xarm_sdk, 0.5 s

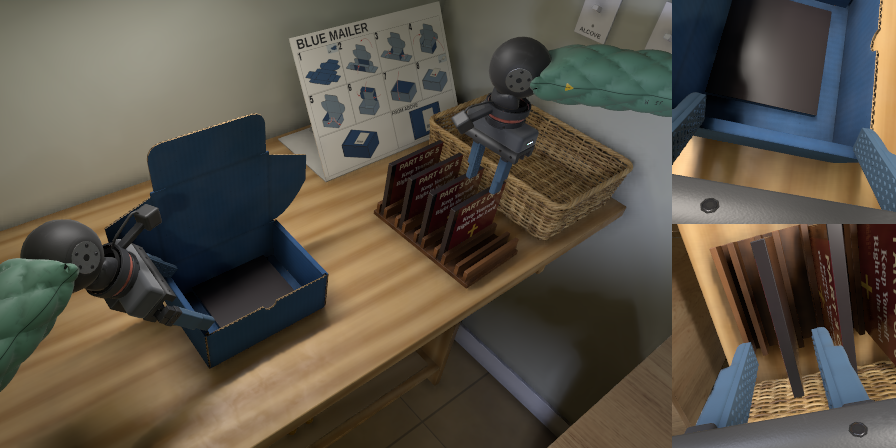R 685 -469 171, 1 0 -100, 100 5 1, 42. L 783 52 100, 1 -65 -76, -100 -1 0, 110. Base. Camera 242 228 751, 57 -47 -67, -59 -80 7
right.set_servo_cartesian([685.0, -468.8, 171.0, 179.6, 0.0, 92.6])
right.set_gripper_position(322)
left.set_servo_cartesian([783.3, 51.6, 99.5, 180.0, -40.4, -89.2])
left.set_gripper_position(850)
base.move(0.0, 0.0, 0.0)

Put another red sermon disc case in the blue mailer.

right.set_servo_cartesian([683.9, -465.4, 136.6, 180.2, -0.1, 93.3])
right.set_gripper_position(0)
left.set_servo_cartesian([782.5, 50.0, 91.4, 179.6, -39.9, -89.1])
